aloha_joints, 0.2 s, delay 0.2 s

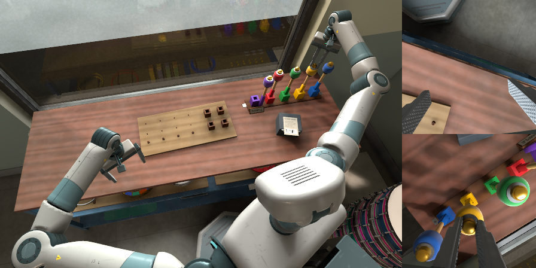R joints 75 81 -61 57 -99 100 -135, 453 -831 272, 0 0 -100, 94 34 0, 22. L joints 90 46 -86 110 -89 94 -116, 570 234 253, 0 0 -100, 0 100 0, 128. Torso joints 751. Base. Camera 99 210 1176, 39 -30 -87, -62 -78 -1
[1.576, 0.799, -1.505, 1.923, -1.545, 1.635, -2.017, 1.00, 1.305, 1.421, -1.065, 1.001, -1.735, 1.752, -2.357, 0.18, 0.751, 0.000, 0.000, 0.000]

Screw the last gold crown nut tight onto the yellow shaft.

[1.576, 0.799, -1.505, 1.922, -1.545, 1.636, -2.017, 1.00, 1.273, 1.419, -1.026, 1.001, -1.742, 1.753, -1.270, 0.00, 0.751, 0.000, 0.000, 0.000]
